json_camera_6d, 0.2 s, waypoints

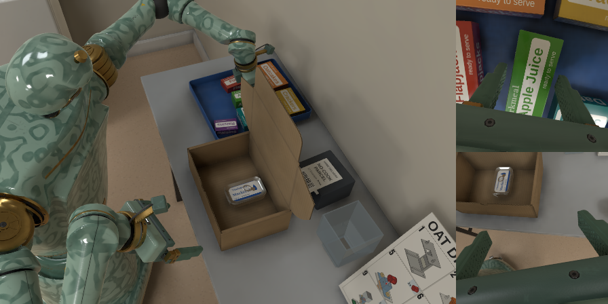R -98 153 846, 56 12 82, 60 63 -50, 110. L 81 -195 1378, 20 55 81, 31 75 -59, 62. Base. Camera 1005, 0 -62 -79
{"right": {"position": [-0.098, 0.153, 0.846], "rotation": [0.576, -0.766, -0.284, 0.595, 0.631, -0.497], "gripper": 0.110}, "left": {"position": [0.081, -0.195, 1.378], "rotation": [0.932, -0.362, 0.022, 0.305, 0.750, -0.587], "gripper": 0.062}, "base": [0.000, 0.000, 0.000]}

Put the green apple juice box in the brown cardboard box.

{"right": {"position": [-0.098, 0.153, 0.846], "rotation": [0.576, -0.766, -0.284, 0.595, 0.632, -0.497], "gripper": 0.110}, "left": {"position": [0.081, -0.195, 1.377], "rotation": [0.929, -0.369, 0.015, 0.308, 0.751, -0.583], "gripper": 0.054}, "base": [0.000, 0.001, -0.001]}
